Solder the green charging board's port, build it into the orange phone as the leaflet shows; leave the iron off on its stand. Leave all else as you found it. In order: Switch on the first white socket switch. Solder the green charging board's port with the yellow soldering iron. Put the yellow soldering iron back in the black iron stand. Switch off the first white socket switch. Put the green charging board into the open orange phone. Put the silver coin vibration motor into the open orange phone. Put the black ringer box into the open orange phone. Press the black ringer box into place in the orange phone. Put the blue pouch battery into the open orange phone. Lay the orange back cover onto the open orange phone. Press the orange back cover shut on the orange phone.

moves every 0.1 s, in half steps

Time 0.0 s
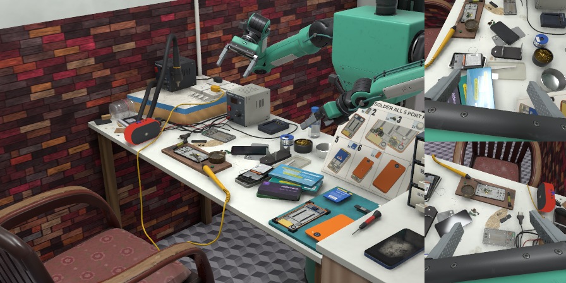C523 R508646751447570451418471549110e546665850 L573666658443565550575517564110e680593591

R502498501 L502498501
R502494501 L502494501
R503484499e498484499 L503484499e500488500
R504470500e500470500 L503470499e498472499
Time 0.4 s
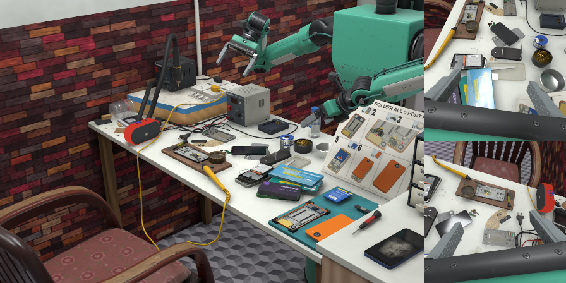C523 R508643751447570452418472549110e546663850 L573664658443565550575517564110e680591591

R503456502e497456501 L503456502e498462499
R503448502e493448500 L503448502e503460499
R502448501e493448500 L502450501e503460499
R503456499e497456501 L503458499e498462499
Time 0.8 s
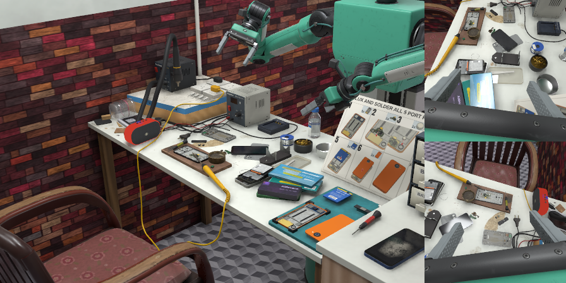C523 R508633751447570452418472549110e545653850 L573653658443565550575517564110e680582591

R503460499e500460500 L503460499e498464499
R502458501e498460499 L502458501e498462499
R502458501e498460499 L502460501e498464499
R502460501e500460500 L502460501e498464499
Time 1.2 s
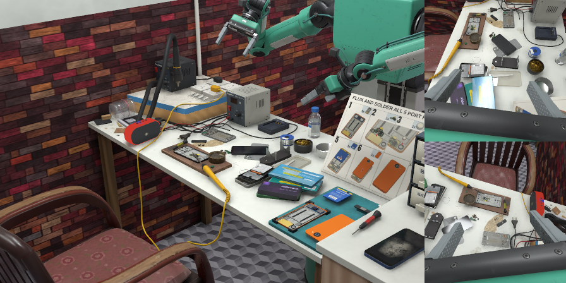C523 R508624751447570452418472549110e545644850 L573645658443565550575517564110e680573591

R503460499e500460500 L502460501e498464499
R504458500e500458500 L503460502e498462499
R503464502e504464500 L504464500e496462500
R502476501e507476500 L503476499e494472499
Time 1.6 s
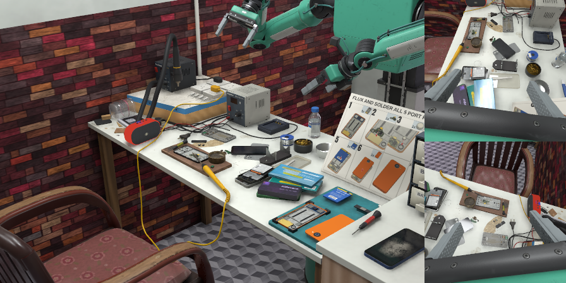C523 R508616751447570452418472549110e546636850 L573636658443565550575517564110e680564591

hold
hold
hold
R503496502
